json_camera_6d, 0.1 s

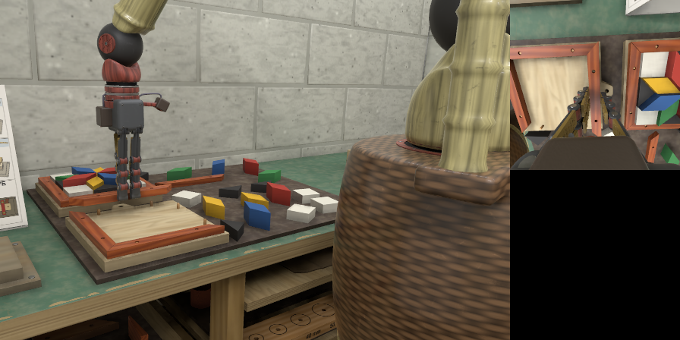R -261 36 869, -4 97 23, -60 -21 77, 21. Base. Camera 1186, 5 -97 -23
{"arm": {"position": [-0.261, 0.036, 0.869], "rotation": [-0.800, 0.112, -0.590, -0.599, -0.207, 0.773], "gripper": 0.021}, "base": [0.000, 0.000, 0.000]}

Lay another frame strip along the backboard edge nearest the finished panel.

{"arm": {"position": [-0.261, 0.038, 0.869], "rotation": [-0.799, 0.112, -0.591, -0.600, -0.214, 0.771], "gripper": 0.012}, "base": [0.000, 0.000, 0.000]}
